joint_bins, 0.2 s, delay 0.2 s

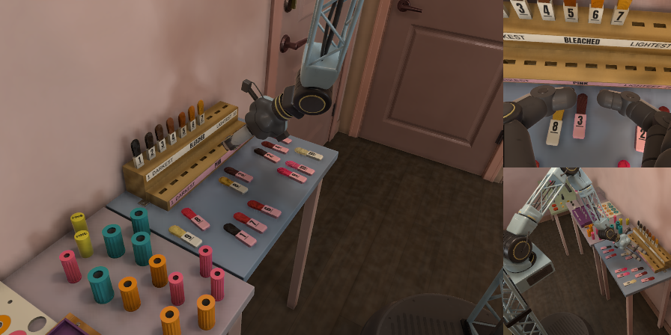R joints -14 60 -25 118 -1 -37 120, 767 -139 913, 66 -25 -70, -34 -94 1, 23, tips 0 -24 158, 30 123 158, 0 22 160, -30 123 158. Torso joints 677. Camera 582 703 1464, 13 -79 -60, -98 -19 5

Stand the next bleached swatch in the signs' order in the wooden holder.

140 125 145 117 117 163 132 38 128 128 128 128 128 127 128 128 128 128 128 128 128
